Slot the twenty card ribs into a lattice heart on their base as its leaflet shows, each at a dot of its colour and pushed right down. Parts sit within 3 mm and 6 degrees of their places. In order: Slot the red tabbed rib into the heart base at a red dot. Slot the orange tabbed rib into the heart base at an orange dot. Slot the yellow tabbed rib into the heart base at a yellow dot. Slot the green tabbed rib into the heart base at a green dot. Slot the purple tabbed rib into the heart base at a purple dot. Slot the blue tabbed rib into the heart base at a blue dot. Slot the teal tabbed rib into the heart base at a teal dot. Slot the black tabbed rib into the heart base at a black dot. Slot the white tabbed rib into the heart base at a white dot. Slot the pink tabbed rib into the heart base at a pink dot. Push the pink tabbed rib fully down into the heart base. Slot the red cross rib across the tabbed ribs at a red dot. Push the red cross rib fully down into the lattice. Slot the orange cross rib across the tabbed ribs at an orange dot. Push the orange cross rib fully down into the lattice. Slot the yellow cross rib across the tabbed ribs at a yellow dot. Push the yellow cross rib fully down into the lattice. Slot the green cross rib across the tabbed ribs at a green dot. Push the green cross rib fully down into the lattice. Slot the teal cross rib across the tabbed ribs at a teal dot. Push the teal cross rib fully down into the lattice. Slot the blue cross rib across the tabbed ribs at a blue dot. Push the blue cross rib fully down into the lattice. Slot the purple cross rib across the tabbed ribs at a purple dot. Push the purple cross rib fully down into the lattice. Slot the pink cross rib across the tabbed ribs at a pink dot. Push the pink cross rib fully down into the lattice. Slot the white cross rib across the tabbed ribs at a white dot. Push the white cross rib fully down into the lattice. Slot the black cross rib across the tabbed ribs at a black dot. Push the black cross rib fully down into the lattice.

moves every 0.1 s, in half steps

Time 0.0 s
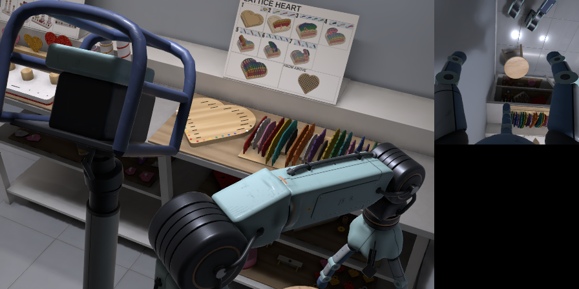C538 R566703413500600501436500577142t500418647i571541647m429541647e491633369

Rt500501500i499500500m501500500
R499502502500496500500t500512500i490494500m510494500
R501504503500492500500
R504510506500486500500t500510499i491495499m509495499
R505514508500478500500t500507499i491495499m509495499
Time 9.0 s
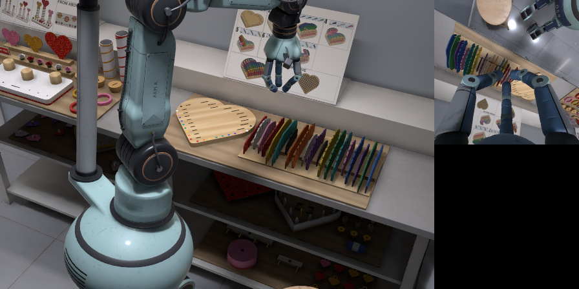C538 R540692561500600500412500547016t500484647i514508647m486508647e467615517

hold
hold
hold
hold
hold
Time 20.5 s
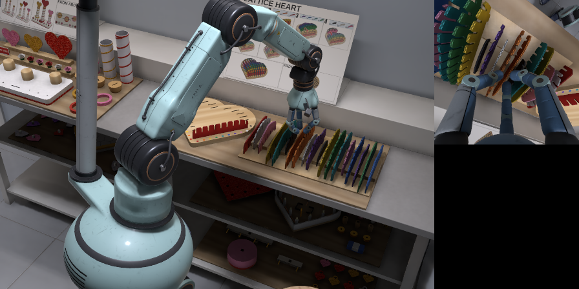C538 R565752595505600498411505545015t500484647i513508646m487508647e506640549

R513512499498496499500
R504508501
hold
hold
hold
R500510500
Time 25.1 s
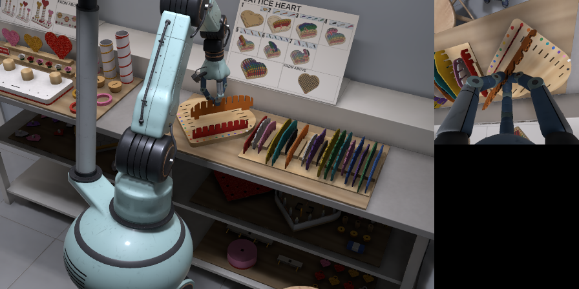C538 R497747625503600492468509594001t500490646i506505645m494505646e480634561

R497560501
R502544501
R501530498
R500516500
R500510500
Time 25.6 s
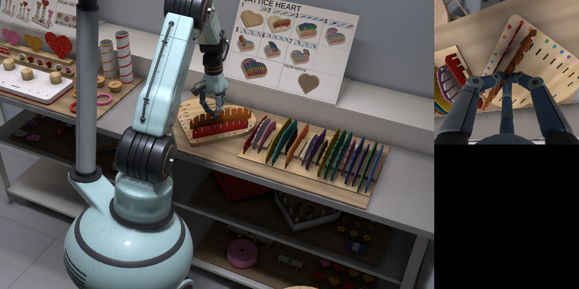C538 R497758625502600492468508594001t500490646i506505645m494505646e481639566

hold
hold
hold
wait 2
R500504500
R503510499503500499500
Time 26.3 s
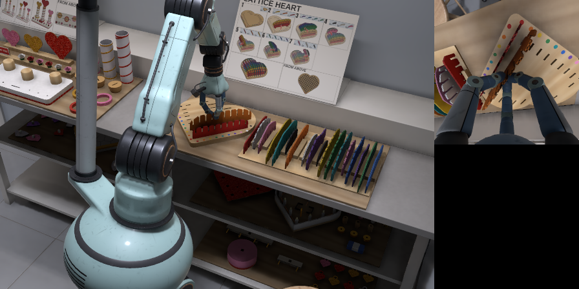C538 R497759625503600492468508594001t500490646i506505645m494505646e481639566

R503516499
R500518500
R499516502
R500512500
hold
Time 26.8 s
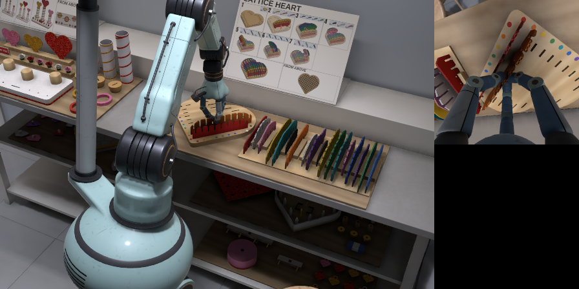C538 R497763625503600493468508594001t500489646i506505645m494505646e482641568

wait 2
Rt500510495i491493494m510493493
Rt500504497i497497497m503497497
Rt500497499i505502500m495502500
Rt500495500i507503501m492503501
Rt500495501i508503502m492503502
Rt500497501i505502502
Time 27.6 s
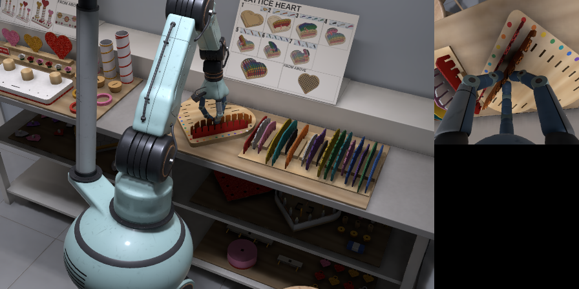C538 R497763625503600493468507594013t500485646i512507646m488507646e482641568

R500492500t500499500m498501500
R500480500i499500500
R504460500t500501500i499500500m501500500
R512438496498498499500
R537442486498490499500
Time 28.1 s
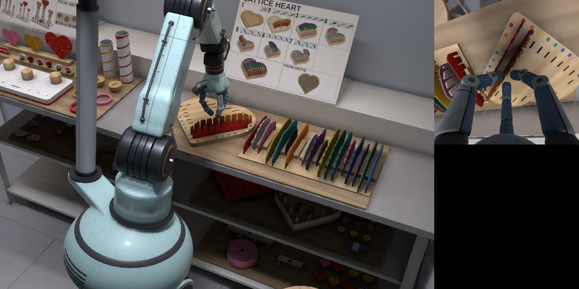C538 R498755625503600493467508594016t500484647i513508647m486508647e481637564

R570468473496482499500
R591490464494478498500
R596498461494476498500
R596500461495476496500
R593500462493476495500
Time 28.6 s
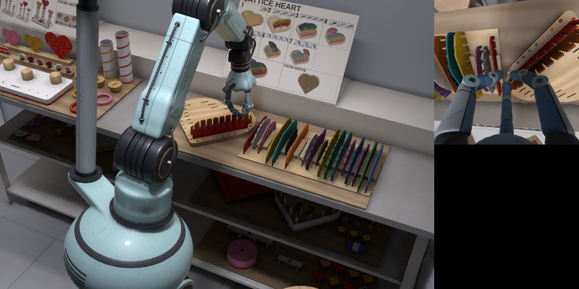C538 R521750616507599490449512585015t500485647i513508647m487508647e488636559

R594500460493474495500
R593500462495474496500
R595498463495476496500
R596498461495476496500
R594500460496476494500
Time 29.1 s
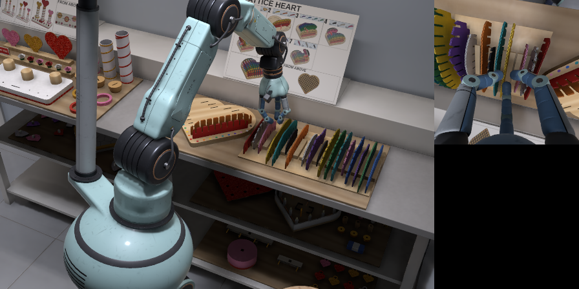C538 R548750605512599488431517570015t500485647i513508647m487508647e498639556

R594500460496476494500
R593498462496476494500
R593498462496476494500
R591498462498476495500
R586500464498478495500
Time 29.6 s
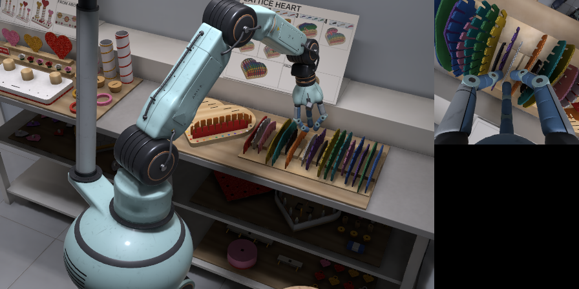C538 R574750595519598488417522552015t500485647i513508647m487508647e507643552

R568504472498482495500
R546512481498488495500
R525514490500494496500
R510512497
R501508498
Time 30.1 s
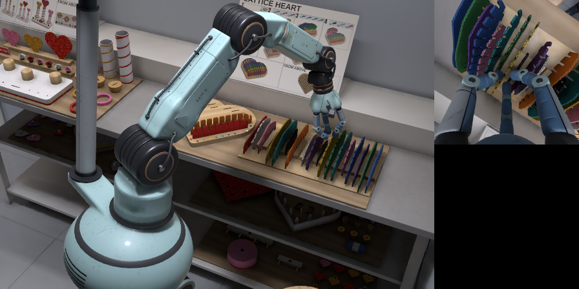C538 R586752590523597489413525543015t500485647i513508647m487508647e512647551

R500504500500500500500
hold
hold
hold
R498508499
R500518500
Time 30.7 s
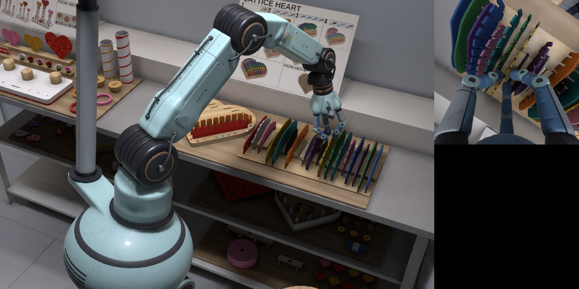C538 R586753590523597489413525543015t500485647i513508647m487508647e513647551

R501524498
R501526498
R498524499
R497520501
R499514502
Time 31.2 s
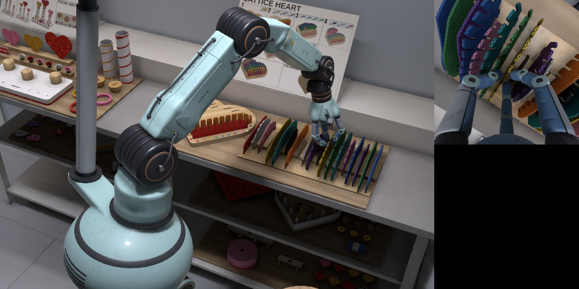C538 R585760590523597489413525543015t500485647i513508647m487508647e514650553

R500508500
hold
hold
hold
Rt500505500i495497500m504497500
hold
